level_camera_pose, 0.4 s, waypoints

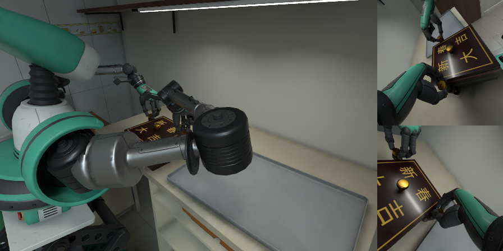R -36 407 743, -1 100 1, 40 0 92, 9, tips 26 41 120, 23 63 124, 6 68 125, -10 41 60, -22 41 54. L -190 410 926, 1 100 0, -86 1 51, 21, tips 18 -29 124, 25 -66 126, 6 -64 125, -10 -43 56, -22 -42 51. Base. Camera 529, -1 46 89, 100 3 0
R491602436499600501540500592009t500500500i500500500m500500500r500500500l500500500 L453603482501600500414501551021t500500500i500500500m500500500r500500500l500500500 B500500500

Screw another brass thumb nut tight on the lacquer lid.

R492602435500600500508500600023t488486505i501500501m500501500r500500506l500499506 L452602481500600500402500521005t498488497i498509497m500505497r500503506l501503506
